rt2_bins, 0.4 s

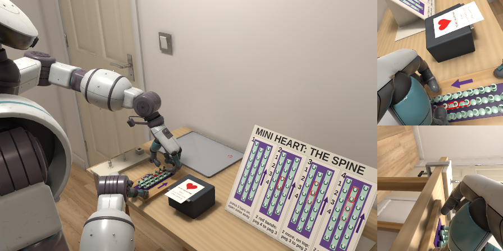R 462 191 29, 76 21 -62, -21 98 7, 43, tips 13 15 151, 21 103 153, 8 55 93. L 596 214 52, -15 14 -98, -47 86 20, 17, tips 24 -32 133, 26 -85 135, 8 -54 93. Camera 20 -893 832, 48 76 -44, 83 -55 -5

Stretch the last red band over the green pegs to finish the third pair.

0 128 128 128 128 128 128 167 128 128 128 128 128 128 128 128 128 152 128 128 124 127 140 230 128 124 127 128 132 128 128 128 128
